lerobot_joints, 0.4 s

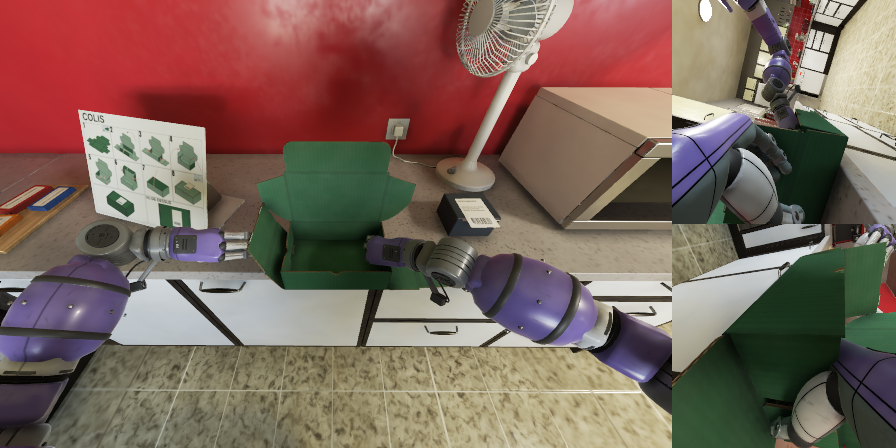R joints 50 51 -59 113 34 -32 -39, 497 -112 908, 73 -7 -68, 8 100 -2, 0, tips 12 33 125, 20 45 124, 4 48 123, -13 48 121. L joints 24 39 3 98 108 -78 -112, 442 207 978, 55 -50 -67, 31 87 -39, 35, tips 15 -22 124, 21 -72 126, 4 -72 125, -12 -73 122. Torso joints 492. Base. Head 0 46. Camera 131 1 1386, 69 0 -72, 0 -100 0
{"right_j1.pos": 49.6, "right_j2.pos": 50.8, "right_j3.pos": -58.8, "right_j4.pos": 112.6, "right_j5.pos": 33.7, "right_j6.pos": -32.2, "right_j7.pos": -38.7, "right_grip.pos": 0, "right_thumb_x.pos": 12.5, "right_thumb_y.pos": 32.8, "right_thumb_z.pos": 124.8, "right_index_x.pos": 19.6, "right_index_y.pos": 45.0, "right_index_z.pos": 123.7, "right_middle_x.pos": 4.0, "right_middle_y.pos": 47.7, "right_middle_z.pos": 123.2, "right_ring_x.pos": -12.6, "right_ring_y.pos": 47.5, "right_ring_z.pos": 121.2, "left_j1.pos": 24.1, "left_j2.pos": 39.0, "left_j3.pos": 2.9, "left_j4.pos": 98.1, "left_j5.pos": 107.8, "left_j6.pos": -77.8, "left_j7.pos": -111.7, "left_grip.pos": 37, "left_thumb_x.pos": 15.1, "left_thumb_y.pos": -21.8, "left_thumb_z.pos": 124.2, "left_index_x.pos": 20.7, "left_index_y.pos": -72.1, "left_index_z.pos": 125.7, "left_middle_x.pos": 3.6, "left_middle_y.pos": -71.8, "left_middle_z.pos": 125.1, "left_ring_x.pos": -12.4, "left_ring_y.pos": -72.7, "left_ring_z.pos": 122.0, "t1.pos": 492.1, "forward.pos": 0.0, "left.pos": 0.0, "turn_left.pos": 0.0, "pan.pos": 0.0, "tilt.pos": 46.1}

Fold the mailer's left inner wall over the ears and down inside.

{"right_j1.pos": 48.7, "right_j2.pos": 50.6, "right_j3.pos": -59.2, "right_j4.pos": 111.1, "right_j5.pos": 32.9, "right_j6.pos": -30.7, "right_j7.pos": -39.2, "right_grip.pos": 0, "right_thumb_x.pos": 16.4, "right_thumb_y.pos": 52.2, "right_thumb_z.pos": 118.7, "right_index_x.pos": 20.2, "right_index_y.pos": 39.3, "right_index_z.pos": 121.5, "right_middle_x.pos": 4.5, "right_middle_y.pos": 46.9, "right_middle_z.pos": 123.0, "right_ring_x.pos": -11.9, "right_ring_y.pos": 45.9, "right_ring_z.pos": 120.3, "left_j1.pos": 40.4, "left_j2.pos": 36.2, "left_j3.pos": -10.0, "left_j4.pos": 93.3, "left_j5.pos": 102.7, "left_j6.pos": -77.9, "left_j7.pos": -91.5, "left_grip.pos": 37, "left_thumb_x.pos": 14.9, "left_thumb_y.pos": -21.6, "left_thumb_z.pos": 124.2, "left_index_x.pos": 20.7, "left_index_y.pos": -72.1, "left_index_z.pos": 125.7, "left_middle_x.pos": 4.3, "left_middle_y.pos": -72.2, "left_middle_z.pos": 125.1, "left_ring_x.pos": -12.4, "left_ring_y.pos": -72.7, "left_ring_z.pos": 122.0, "t1.pos": 491.4, "forward.pos": 0.0, "left.pos": 0.0, "turn_left.pos": 0.0, "pan.pos": 0.0, "tilt.pos": 46.1}
